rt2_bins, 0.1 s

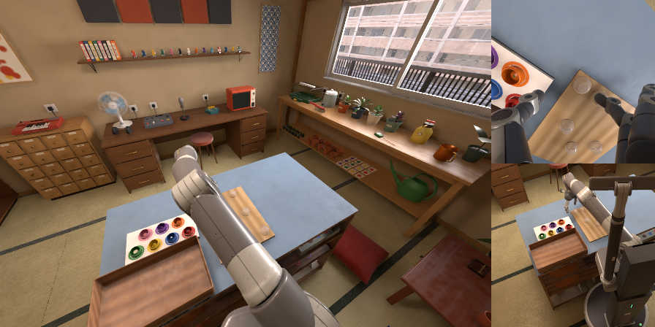R 744 231 105, 0 -1 -100, 71 -71 1, 92, tips 0 -65 176, 30 122 160, 0 51 178, -30 125 157. Base. Camera 24 134 854, 77 -20 -61, -25 -97 0

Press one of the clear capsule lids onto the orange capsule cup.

0 131 124 124 128 128 128 132 128 130 128 128 128 128 128 126 128 128 128 128 128 128 128
